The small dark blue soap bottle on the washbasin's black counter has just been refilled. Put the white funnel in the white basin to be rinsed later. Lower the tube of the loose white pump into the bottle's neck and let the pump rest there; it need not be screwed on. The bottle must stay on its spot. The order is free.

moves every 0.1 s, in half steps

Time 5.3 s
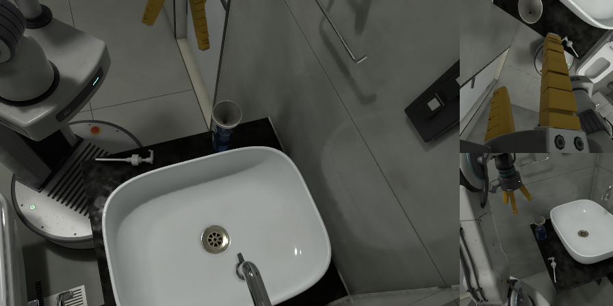C563 R494618375500600500458500409101e428551374

R499500497500500500492
R506506494
R514518487500498500500
R526536478500496500500
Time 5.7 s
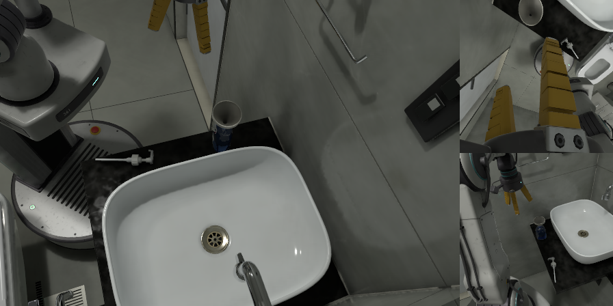C563 R496620373500600500458500409093e429552374

R540554470500494500500
R551568462500492500500
R558576459500490500500
R560578456501490498500
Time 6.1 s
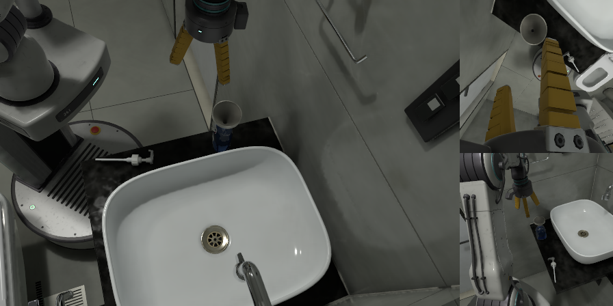C563 R507635366499600500464500407093e441558371

R561578457501492498500
R556574458501494498500
R549568466
R533554475499498497500
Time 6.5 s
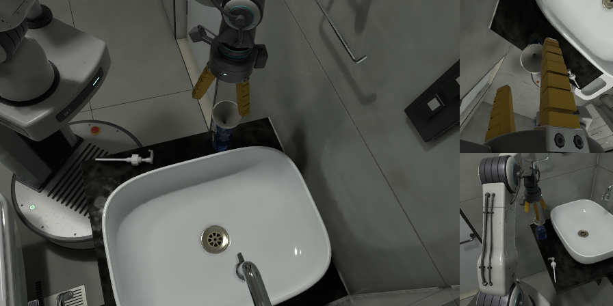C563 R518651358499600500468500405093e455568366

R517540487
R505522496
hold
hold
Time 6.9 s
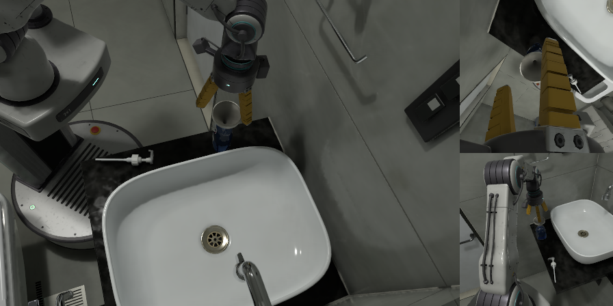C563 R520655357500600500468500405093e458571366

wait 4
R498498496
hold
hold
hold
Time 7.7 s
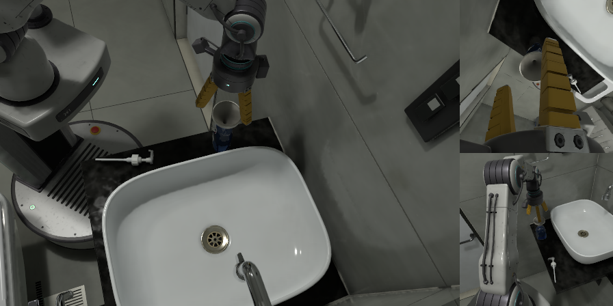C563 R520654357500600500468500405093e458571366

R499514497
R499530497
R501550498
R501558498
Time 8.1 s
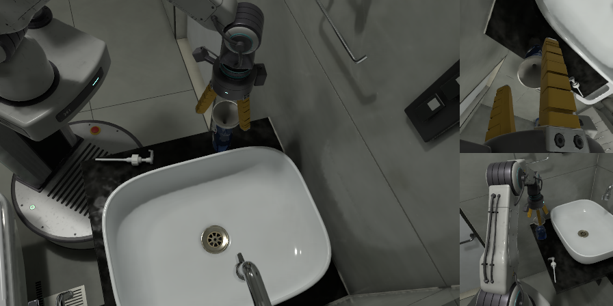C563 R520662357500600500468500405093e459572365

R501552498
R499538497500498500472
R498522499
R498510499
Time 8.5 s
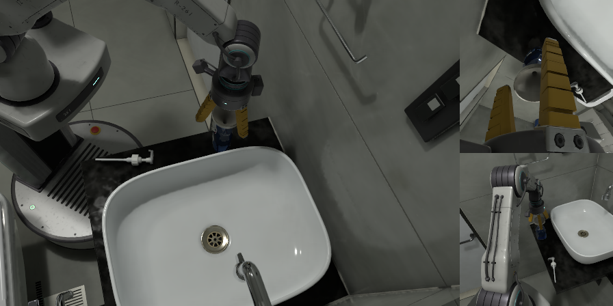C563 R520670357500600500469500405092e463576365

hold
hold
hold
hold
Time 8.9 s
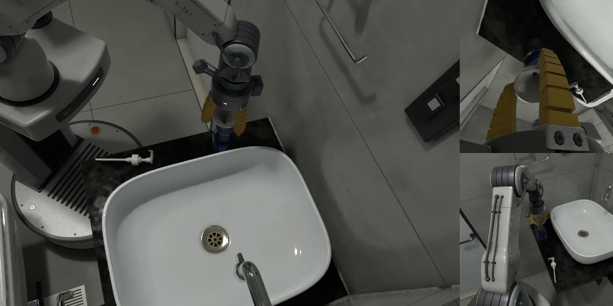C563 R520670357500600500469500405071e463576365

hold
hold
hold
R498482499
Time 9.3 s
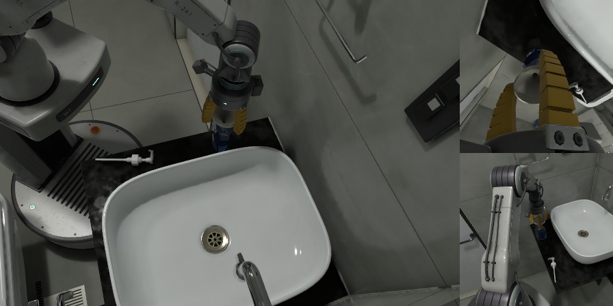C563 R520669357500600500469500405070e463576365

R498464499
R499450497
R498446495
R503448483498498495500
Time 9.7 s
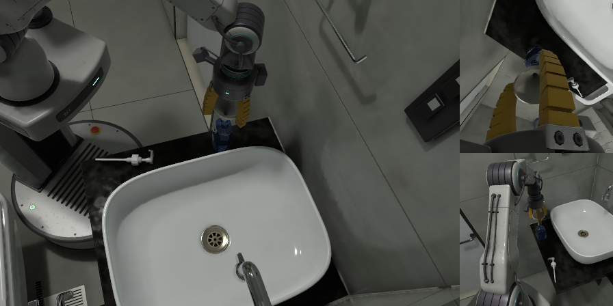C563 R520659357501600500469500405069e460573365

R504454468497496489500
R508464440495492481500
R514472418492488473500
R516486403487486470500
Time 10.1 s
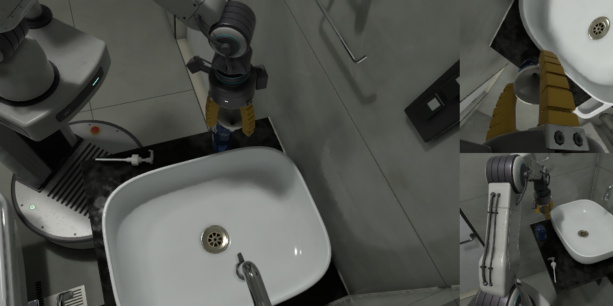C563 R523652343516599496476500403069e454568361

R517500397484486468500
R517518392481488469500
R517532392477488471500
R516546394475488472500
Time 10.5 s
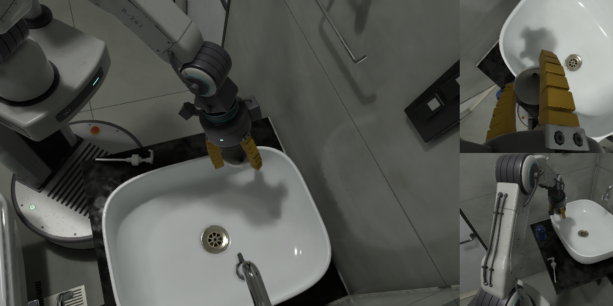C563 R527657322538591485484490402069e451567354

R513556399472490473500
R506560412472492473500
R503562426472494473500
R498566442472494473500
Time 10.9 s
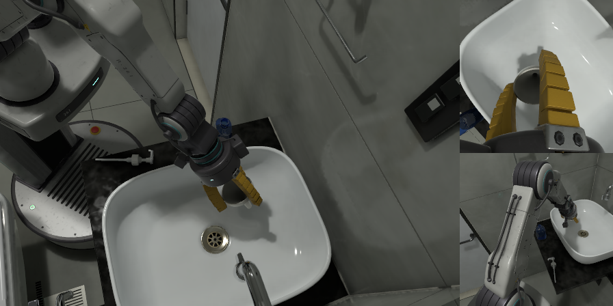C563 R529669305556578471486474405069e454573345

R498568455473494475500
R498570467479496481500
R501568478485498487500
R502554485
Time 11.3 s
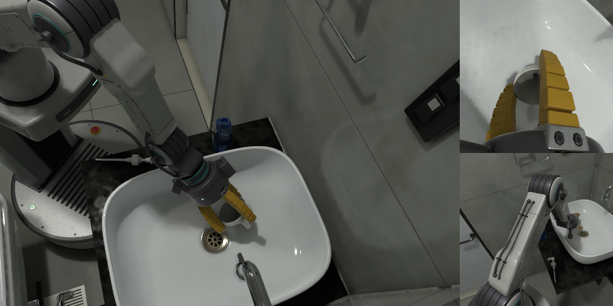C563 R530684299566565462485462409069e460584339

R502538492498500496500
R502518497
hold
hold
hold
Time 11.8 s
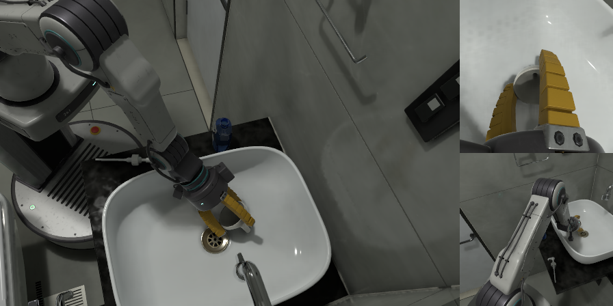C563 R530687298566564462485462409069e463589337

R498500499500500500512
hold
hold
hold
hold
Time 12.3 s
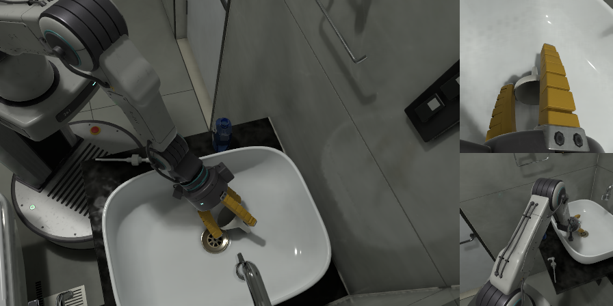C563 R530687298566564462485462409086e463589337

hold
R497492501
R491478504
R486464504501500503500
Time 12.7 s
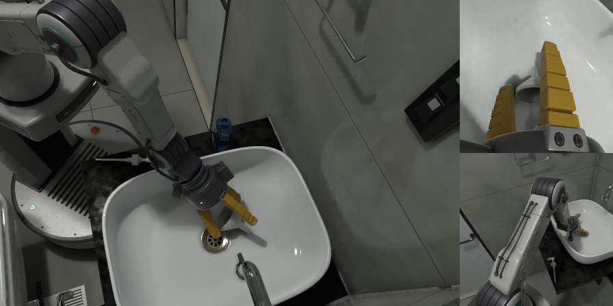C563 R529685299566564462485462409087e462587337

R483458497502500505500
R484460488501500510500
R483470481503500515500
R477472487505500519500
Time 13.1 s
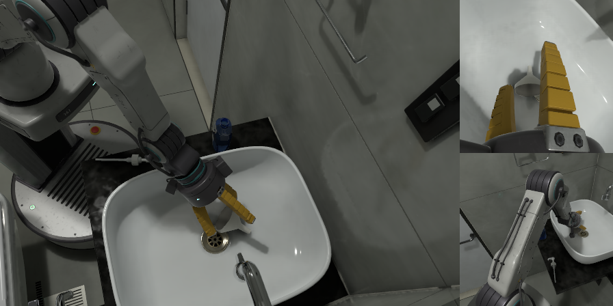C563 R526677297562569463487462408087e457580339

R464468503507498520500
R447462521511498522460
R433456538514500524500
R425452547517500526500
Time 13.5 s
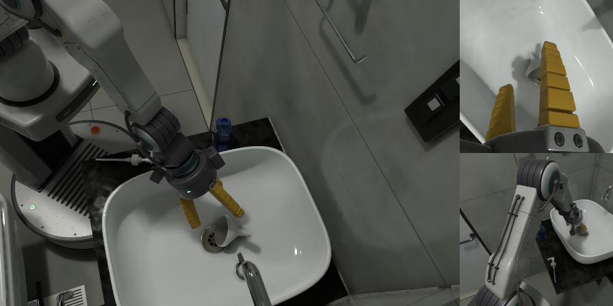C563 R516669301550581469494467406086e448570343

R421452554517500528500
R419456558518498529500
R417462561518498529500
R417466561520500530500
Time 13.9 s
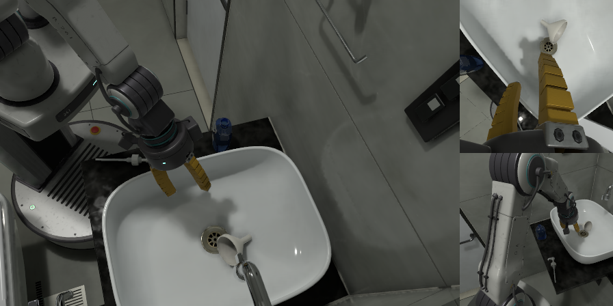C563 R498660313533592480500478402057e436559351

R418468564520500530500
R418470564520498530500
R417474566519498531500
R423476562518498529500
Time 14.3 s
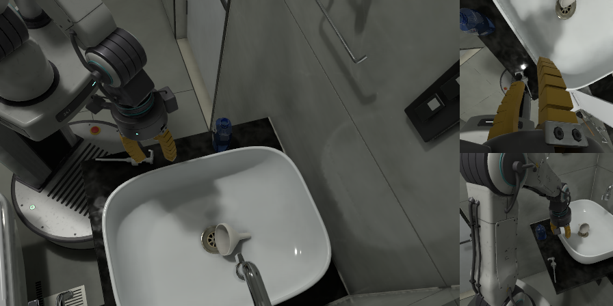C563 R481653326513599492504492400048e427553357

R432480556515500527500
R445486545513500521500
R463492529509498517500
R481496517506498510500
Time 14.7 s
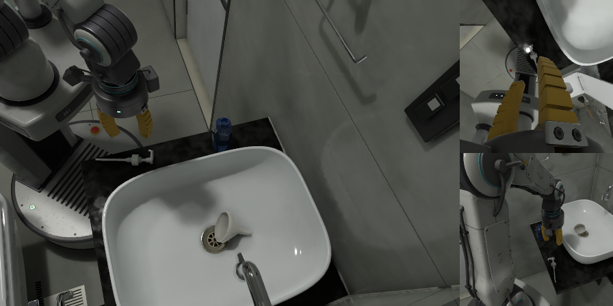C563 R469650336498600501505501400048e422551361

R493498505
hold
hold
hold
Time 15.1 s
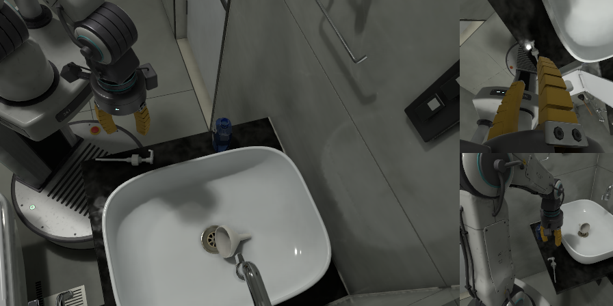C563 R468649337496600502506502400048e422551361

hold
hold
R503502499
hold
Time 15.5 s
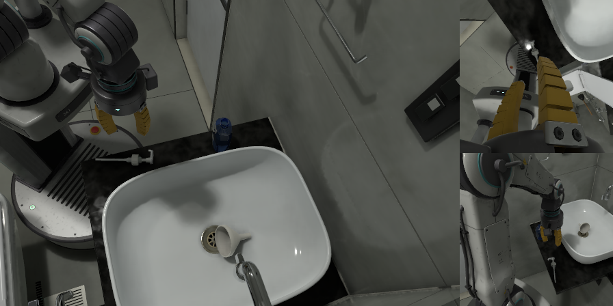C563 R468650337496600502506502400048e422551361

hold
hold
hold
hold
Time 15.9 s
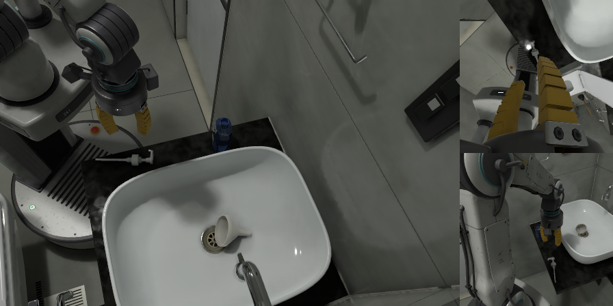C563 R468650337496600502506502400048e422551361

hold
hold
hold
hold
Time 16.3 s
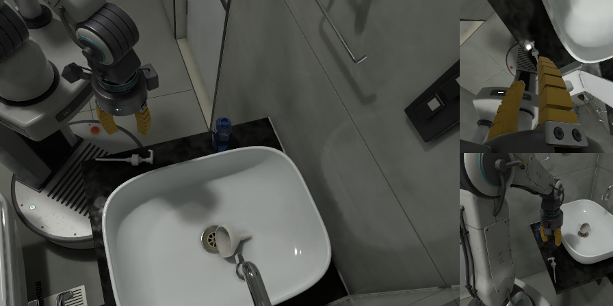C563 R468650337496600502506502400048e422551361

hold
hold
hold
hold
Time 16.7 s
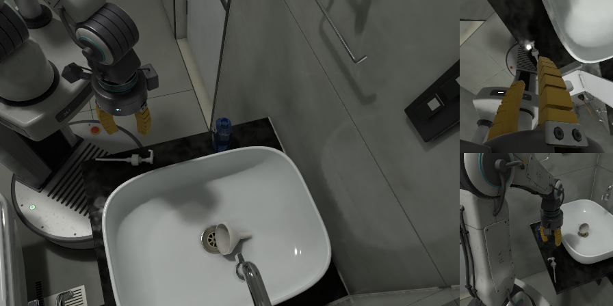C563 R468650337496600502506502400048e422551361

hold
hold
hold
hold
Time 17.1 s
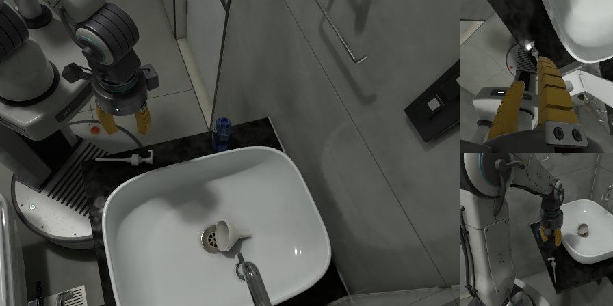C563 R468650337496600502506502400048e422551361

R501506498
R501516498e500516500
R498528499e497530501
R498538499e497540501
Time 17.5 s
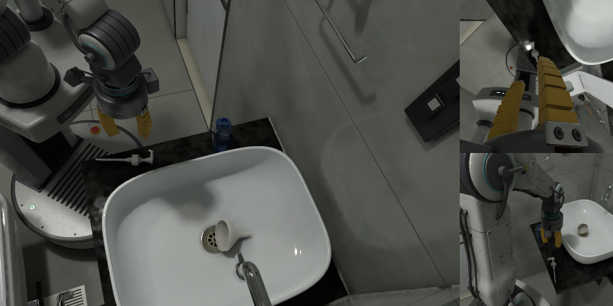C563 R468653337496600502506502400048e423554361

R501548498e503542499
R501552498e506544497
R501546498e503542499
R498542499e500542500
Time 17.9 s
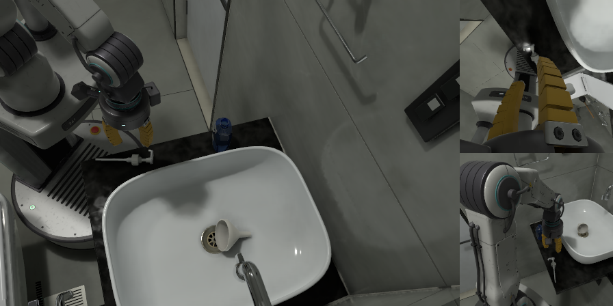C563 R468663337496600502506502400048e423563361

R498542499e499542502
R501542498e500542500
R501542498e500542500
R500542500e500542500
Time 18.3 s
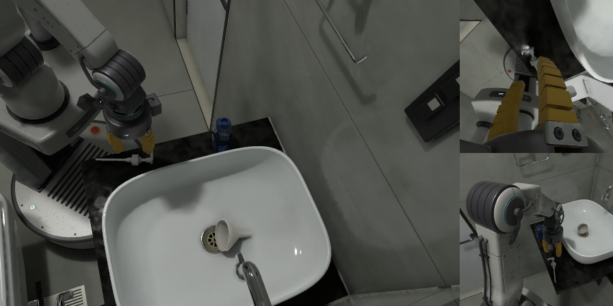C563 R468672337496600502506502400048e423572360

R498542499e500542500
R501540498e499542502
R501542498e500542500
R500542500e500542500
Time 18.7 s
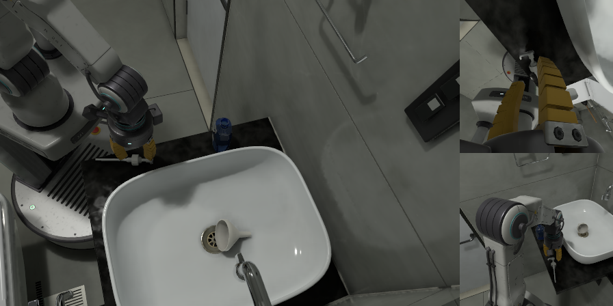C563 R468681337496600502506502400048e423581361

R498542499e500542500
R499538497e497542501
R501532498e494540503
R501520498e494530503
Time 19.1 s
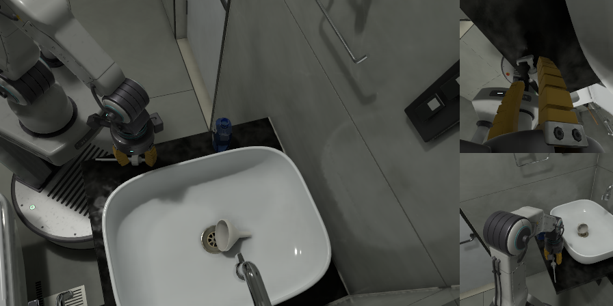C563 R468690337496600502506502400048e423590361

hold
hold
hold
hold
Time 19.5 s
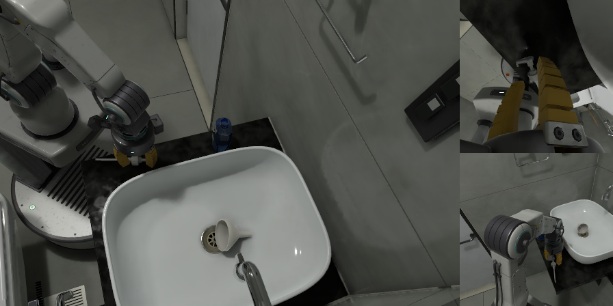C563 R468690337496600502506502400048e422592361

hold
R504514500
R508528498
R508540498
R503544499
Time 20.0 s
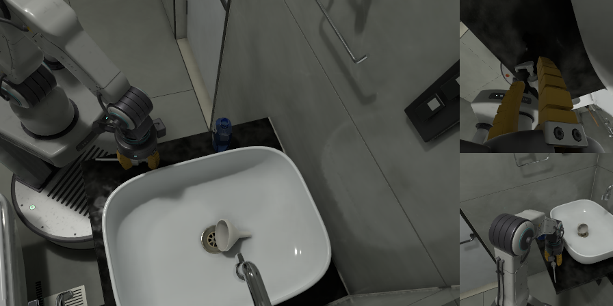C563 R469695337496600502506502400048e426593359

R500538500
R500526500
R498514499
hold
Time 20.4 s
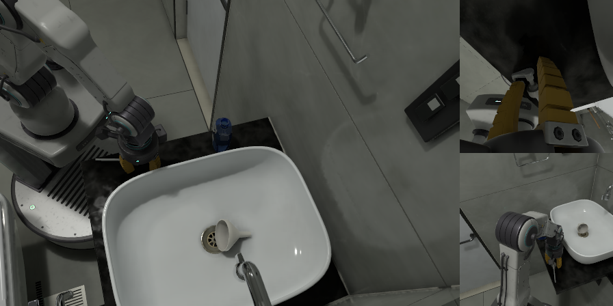C563 R469701337496600502506502400048e429594358

hold
R501500498500500500475
hold
hold
hold
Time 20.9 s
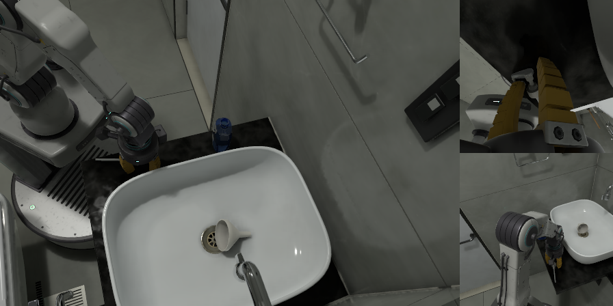C563 R469701337496600502506502400043e429595358

hold
hold
hold
hold
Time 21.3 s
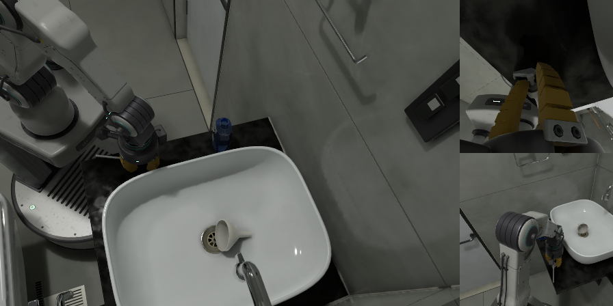C563 R469701337496600502506502400029e429595358

hold
R500500500500500500494
hold
hold
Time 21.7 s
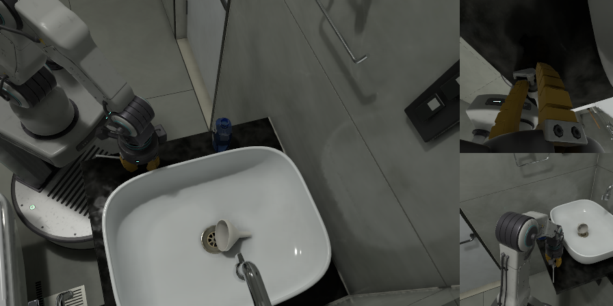C563 R469701337496600502506502400029e429594358

hold
hold
hold
hold
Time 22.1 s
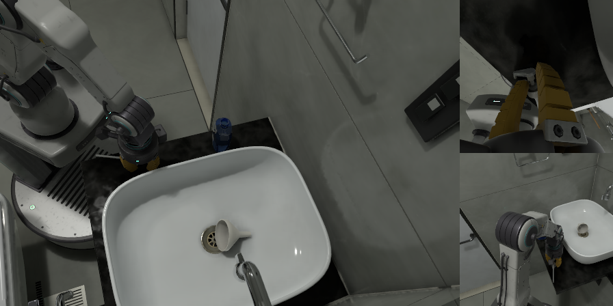C563 R469701337496600502506502400029e429594358

R503486499499500497500
R507468499498500495500
R518454505493500487500
R527448509490500481500
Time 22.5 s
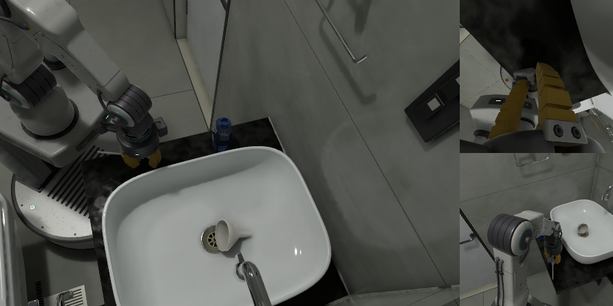C563 R472694338503600499506498400029e425592360

R536448513488502473500
R544452516487504465500
R546454519487502463500
R546454519488502461500
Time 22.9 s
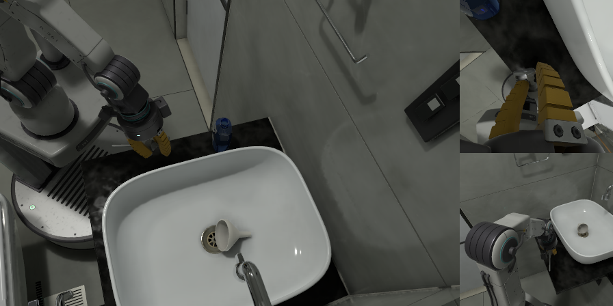C563 R481684341527596489502488401029e414589367

R546454519490502460500
R548454520492502461500
R548452520495502460500
R546450519495502460500
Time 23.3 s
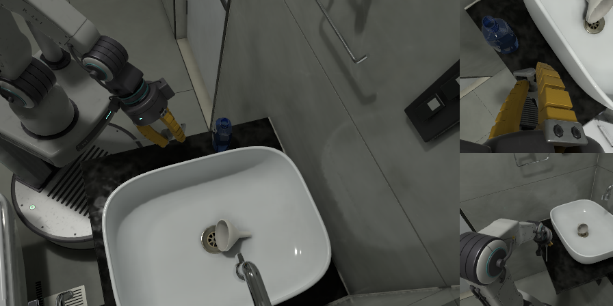C563 R491674345553583483496483402029e406587371

R546448519496500459500
R546448517496500459500
R546448517498500460500
R547448515499500461500
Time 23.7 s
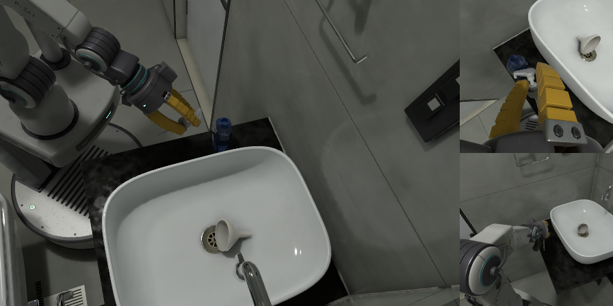C563 R500662348575563481490482402029e401587373

R545448514499498461500
R545448514499498458500
R545448514500498459500
R543448513500498459500
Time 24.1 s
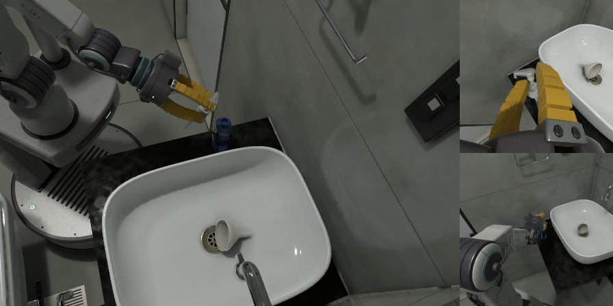C563 R510651351590539482486486402029e402587373

R544448511500498459500
R544450511499496461500
R541458509500496463500
R535468508501498466500
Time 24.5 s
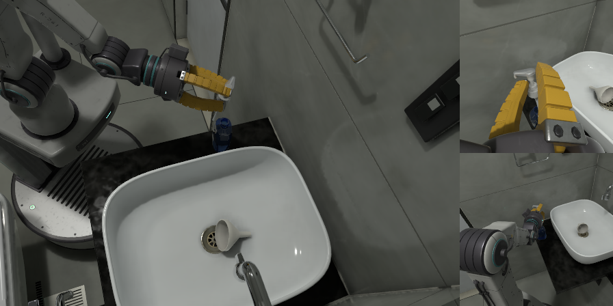C563 R519641354598513484485490402029e410588372

R525484505502498476500
R514496503501498487500
R506502501499500493500
hold
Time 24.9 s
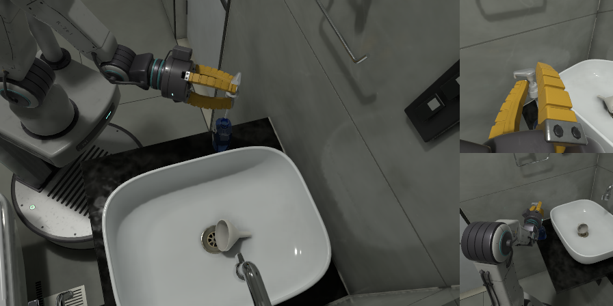C563 R521640355599503484485492402029e417589371

R501502498500500500500
R499500497
R499500497
R499508497e500508500
R499524497e500524500
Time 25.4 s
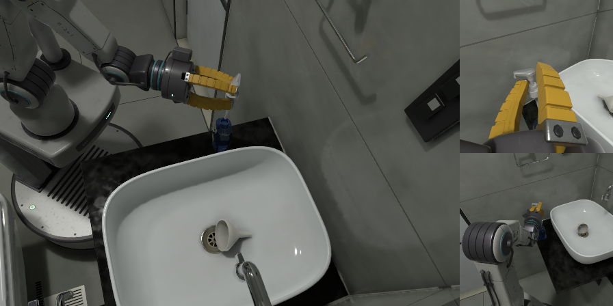C563 R521642355599503484485492402029e417590371

R501540498e503538499
R501550498e507544499
R501552498e508544498
R499548497e505544498
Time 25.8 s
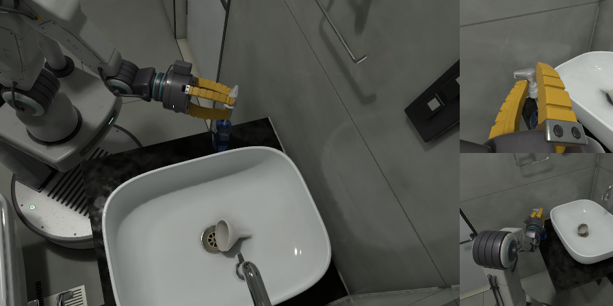C563 R522652355599503484485492402029e419598371

R499542497e500542500
R499540497e497542501
R501540498e497542501
R501532498e490540501
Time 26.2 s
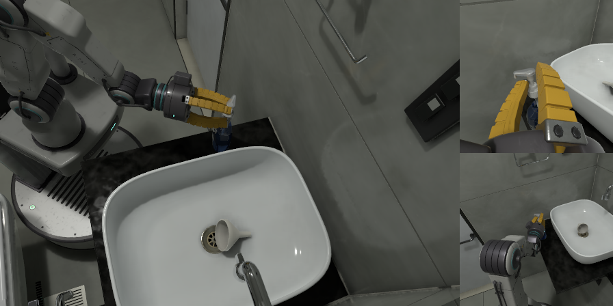C563 R522661355599503484485492402029e419608371

R500516500e487528502
R498504499
hold
hold
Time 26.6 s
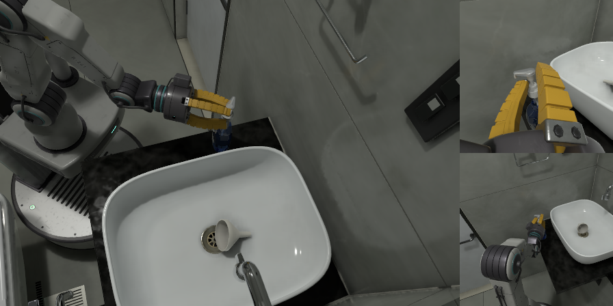C563 R521662355599503485485492402029e417611371

hold
R503512499501500507500
R506524501501500514500
R509526500504500518500
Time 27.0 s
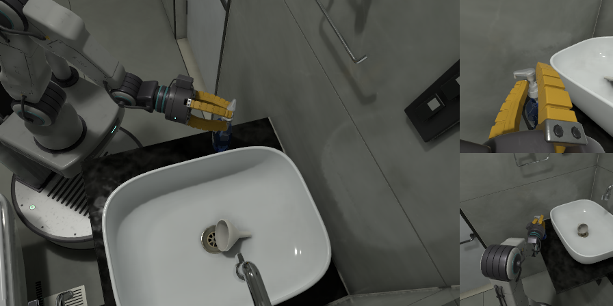C563 R522665355598510485486491401029e417611371

R505522498504500518500
R501514498
R501508498
R499506497
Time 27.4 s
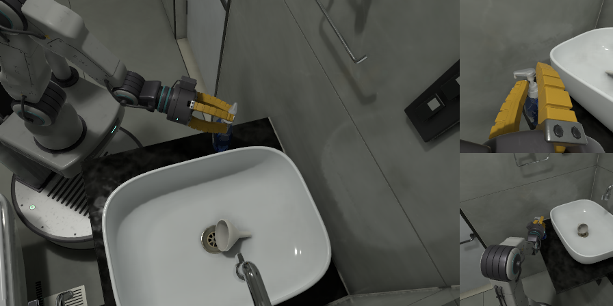C563 R523668355598516485486491401029e417611371

R497504498501500498500
R496502500500500496500
R498504499498500492500
R498506499499500490500
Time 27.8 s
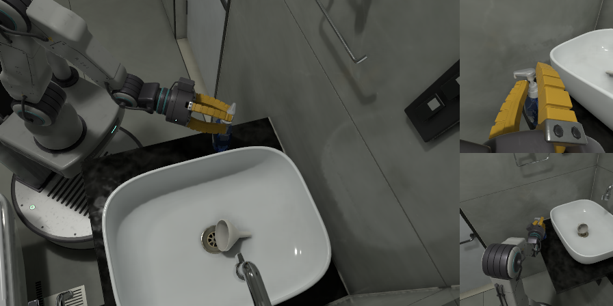C563 R522669355598512485486491401029e418611371

R499506497500500488500
R499504497499500493500
hold
hold
